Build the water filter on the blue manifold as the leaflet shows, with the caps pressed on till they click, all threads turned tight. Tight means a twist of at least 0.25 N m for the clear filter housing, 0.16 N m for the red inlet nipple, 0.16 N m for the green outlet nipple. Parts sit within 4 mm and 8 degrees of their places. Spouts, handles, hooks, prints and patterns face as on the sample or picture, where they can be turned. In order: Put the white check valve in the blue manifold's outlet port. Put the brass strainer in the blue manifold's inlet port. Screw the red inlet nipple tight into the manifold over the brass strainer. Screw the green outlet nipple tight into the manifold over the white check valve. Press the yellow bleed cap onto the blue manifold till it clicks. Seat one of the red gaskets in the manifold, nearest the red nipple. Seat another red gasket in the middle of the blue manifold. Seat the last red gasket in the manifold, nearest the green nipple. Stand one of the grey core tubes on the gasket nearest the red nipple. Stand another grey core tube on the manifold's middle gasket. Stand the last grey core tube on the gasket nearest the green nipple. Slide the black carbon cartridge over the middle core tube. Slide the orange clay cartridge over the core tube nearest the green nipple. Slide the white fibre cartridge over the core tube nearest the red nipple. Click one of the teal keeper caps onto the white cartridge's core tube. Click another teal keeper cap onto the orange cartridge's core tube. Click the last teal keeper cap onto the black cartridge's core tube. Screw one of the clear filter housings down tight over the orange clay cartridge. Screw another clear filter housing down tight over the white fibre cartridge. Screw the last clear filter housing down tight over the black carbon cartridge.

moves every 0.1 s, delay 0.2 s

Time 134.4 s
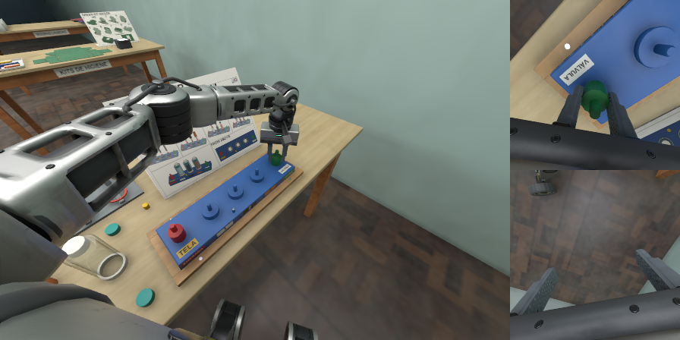C546 R621565270500600500518500598110e626532201 L517607361500600500403500524034e460540318 E515546

L500500500500531500500
hold
hold
L500500500500500500500
L500500500500500500511
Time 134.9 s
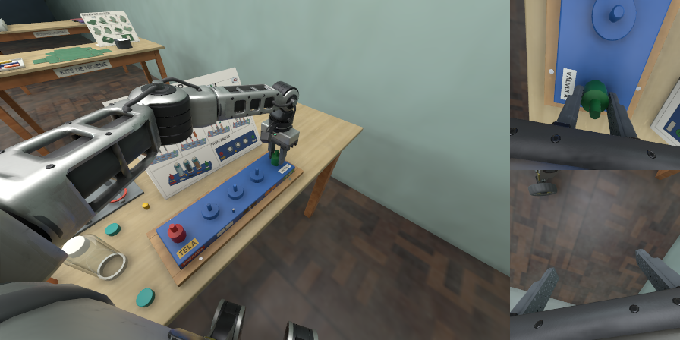C546 R621565270500600500518500598110e626532201 L517607361500600500431500572034e460541318 E515546

hold
hold
hold
L500500500500497500500
L500500500500479500500
L500500500500460500500
